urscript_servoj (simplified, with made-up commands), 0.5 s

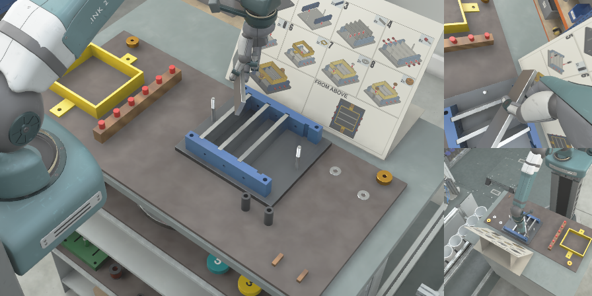R joints 1 57 81 42 -31, 591 -12 139, -53 -30 -79, 69 40 -61, 0, tips 47 55 114, 20 40 114, 6 40 64. Torso joints 835. Base. Camera -243 -622 1079, 52 42 -74, 63 -78 0
servoj([0.0150, 0.9923, 1.4189, 0.7384, -0.5380])
rq_move(255)
set_thumb([0.047, 0.055, 0.114])
set_index([0.020, 0.040, 0.114])
set_middle([0.006, 0.040, 0.064])
set_torso([0.835])
set_base([0.000, 0.000, 0.0000])

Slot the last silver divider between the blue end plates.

servoj([0.2712, 0.9670, 1.5072, 0.6821, -0.2513])
set_thumb([0.038, 0.059, 0.113])
set_index([0.020, 0.034, 0.109])
